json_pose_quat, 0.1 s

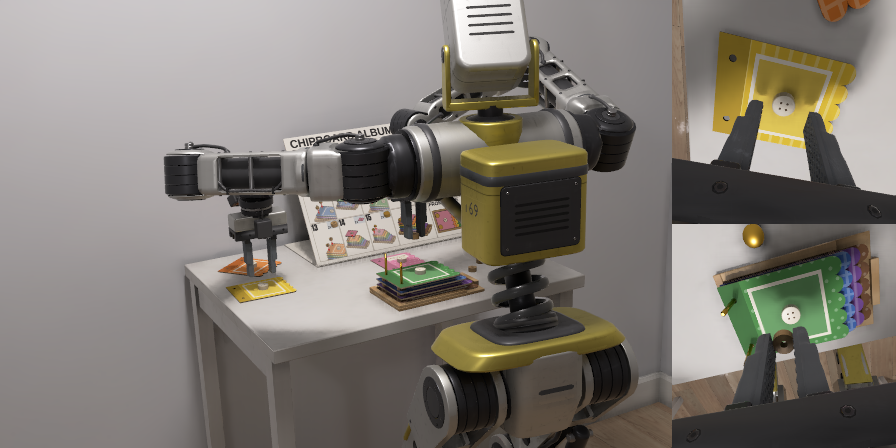R 290 37 130, 0 -1 -100, 11 -99 1, 17. L 449 314 46, 0 0 -100, 10 -100 0, 36. Base. Camera -1269 672 653, 92 -28 -29, -31 -95 -5
{"right": {"position": [0.290, 0.037, 0.130], "rotation": [0.003, 0.999, 0.053, 0.000], "gripper": 0.017}, "left": {"position": [0.449, 0.314, 0.046], "rotation": [0.001, -0.999, -0.049, -0.002], "gripper": 0.036}, "base": [0.000, 0.000, 0.000]}

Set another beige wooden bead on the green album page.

{"right": {"position": [0.260, 0.073, 0.130], "rotation": [-0.003, 0.998, 0.067, -0.001], "gripper": 0.009}}
